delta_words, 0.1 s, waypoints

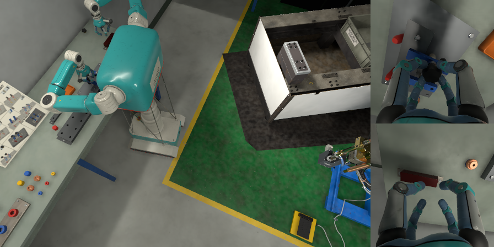R -588 1158 1208, 1 100 0, -84 1 -55, 40, tips 0 -27 123, 27 0 123, 0 27 123, -26 0 123. L -649 1200 843, 1 100 1, -68 1 -73, 29, tips 0 20 122, 21 0 122, 0 -23 123, -22 0 122. Base. Camera 1298, -1 92 40, 100 1 0

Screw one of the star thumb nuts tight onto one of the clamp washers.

R up 1 tipaway 0 close 1t500501500i499500500m500499500r500500500 L up 1 near 1 cw 11 close 15t500485492i476500487m500526485r526500485 B499500500
